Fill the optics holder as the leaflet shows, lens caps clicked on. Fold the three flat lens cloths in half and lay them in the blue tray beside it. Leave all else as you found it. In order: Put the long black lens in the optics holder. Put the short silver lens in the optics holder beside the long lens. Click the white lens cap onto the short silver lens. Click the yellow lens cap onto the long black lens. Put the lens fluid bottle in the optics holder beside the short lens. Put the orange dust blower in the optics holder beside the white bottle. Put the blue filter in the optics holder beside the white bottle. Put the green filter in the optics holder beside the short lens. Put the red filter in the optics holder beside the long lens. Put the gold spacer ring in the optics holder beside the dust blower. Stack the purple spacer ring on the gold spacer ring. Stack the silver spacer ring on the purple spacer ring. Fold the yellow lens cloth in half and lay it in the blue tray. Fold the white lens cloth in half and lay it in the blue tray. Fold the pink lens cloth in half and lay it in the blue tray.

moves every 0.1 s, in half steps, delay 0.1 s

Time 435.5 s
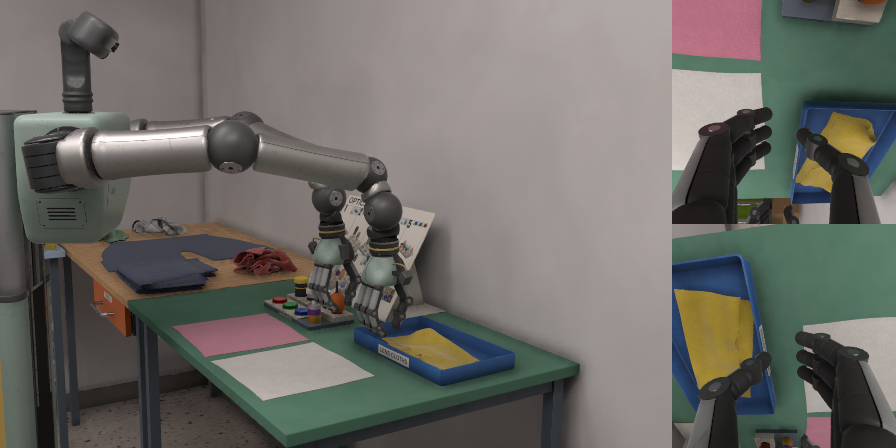C510 R524619624504600503413505450028t500476645i523522647m500522646r477522647e448528608 L499619664509599495587495550028t500524645i523478647m500478647r477478646e442526719

R475506496498500502500 L475508498501500504500e499500496
R462514494497500507500 L465514496501500508500
R454520492495500507500 L457520495500500510500
R454526492495500507500 L457528495500500510500
R456534493497500507500 L457534495502500510500
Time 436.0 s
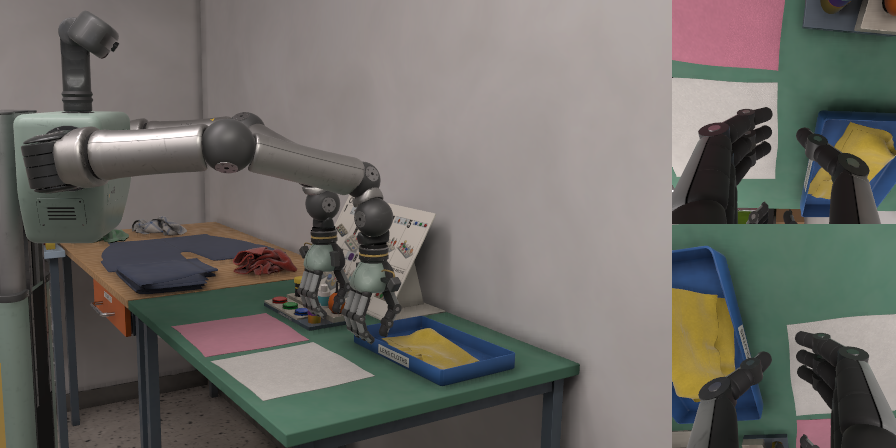C510 R515624622500600500413500450028t500476645i523522647m500522646r477522647e446527600 L490624663502600496587500550028t500524645i523478647m500478647r477478646e442528719

R461538495497500507500 L462538494501500508500
R468538493497500505500 L468540493501500506500
R475536496 L475538496501500506500
R481534497498500502500 L481534497
R487526496 L490524500500500502500
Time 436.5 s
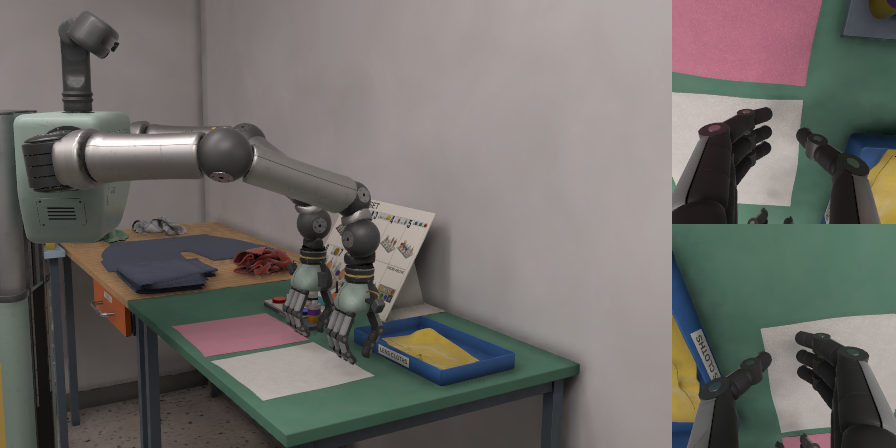C510 R508634620496600497413495451028t500476645i523522647m500522646r477522647e446531596 L483635661496600497587505550028t500524645i523478647m500478647r477478646e442535717

L494510501
hold
hold
hold
hold
R500498502
